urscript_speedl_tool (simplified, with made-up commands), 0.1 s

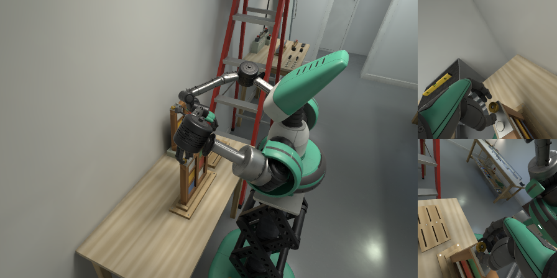R 31 802 1089, 0 100 0, 99 0 13, 32, tips 15 23 124, 23 70 125, 6 70 125, -10 40 66, -21 39 60. L -65 802 875, 0 100 1, 46 -1 89, 32, tips 15 -23 125, 23 -70 126, 6 -70 125, -10 -40 66, -21 -39 59. Base. Camera 1158, 3 62 78, 100 -5 0

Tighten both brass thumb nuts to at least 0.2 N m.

right: speedl(in_tool([0.010, -0.006, 0.042, 0.00, 0.00, 0.00]), a=5)
right: rq_move(170)
right: set_thumb([0.000, 0.000, 0.000])
right: set_index([0.000, 0.000, 0.000])
right: set_middle([0.000, 0.000, 0.000])
right: set_ring([0.000, 0.000, 0.000])
right: set_little([0.000, 0.000, 0.000])
left: speedl(in_tool([-0.006, -0.002, 0.034, 0.00, 0.00, 0.00]), a=5)
left: rq_move(168)
left: set_thumb([0.000, 0.000, 0.000])
left: set_index([0.000, 0.000, 0.000])
left: set_middle([0.000, 0.000, 0.000])
left: set_ring([0.000, 0.000, 0.000])
left: set_little([0.000, 0.000, 0.000])
set_base([0.000, 0.000, 0.00])
